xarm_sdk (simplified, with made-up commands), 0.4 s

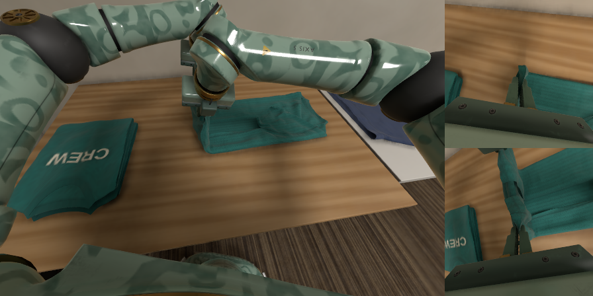R 507 118 160, 35 32 -88, 29 -93 -22, 5. L 686 177 159, 35 31 -88, 29 -93 -21, 6. Base. Head 9 54. Camera 189 12 447, 58 9 -81, 15 -99 0
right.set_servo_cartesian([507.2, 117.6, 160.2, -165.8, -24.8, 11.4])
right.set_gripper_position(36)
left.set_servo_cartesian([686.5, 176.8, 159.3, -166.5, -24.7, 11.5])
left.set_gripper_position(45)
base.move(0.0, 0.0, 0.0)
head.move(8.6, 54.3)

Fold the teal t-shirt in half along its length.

right.set_servo_cartesian([507.3, 117.0, 160.1, -165.6, -24.7, 11.3])
right.set_gripper_position(17)
left.set_servo_cartesian([686.8, 176.2, 159.1, -166.3, -24.7, 11.5])
left.set_gripper_position(27)
base.move(32.2, -105.0, -0.1)
